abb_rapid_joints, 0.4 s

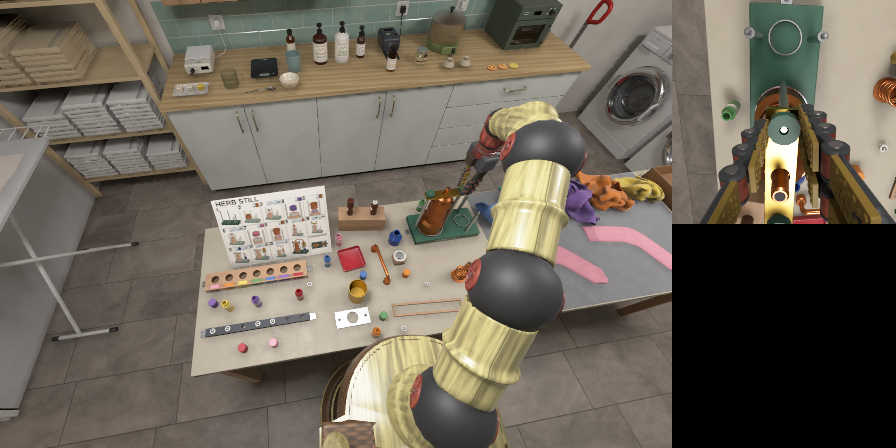R joints 25 43 21 60 0 56 -127, 706 -309 1088, -1 0 -100, -98 -21 1, 27. Torso joints 417. Base. Camera 50 185 1895, 53 -2 -85, -3 -100 0
MoveAbsJ [24.6,43.3,21.5,59.5,-0.1,55.7,-126.9], vmax, fine, tool0;
g_MoveTo 27.4;
Set_torso [416.8];
Set_base [0.0,0.0,0.0];

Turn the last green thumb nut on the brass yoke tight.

MoveAbsJ [24.5,43.3,21.5,59.6,-0.4,55.6,-74.1], vmax, fine, tool0;
g_MoveTo 15.8;
Set_base [0.0,-0.1,0.0];
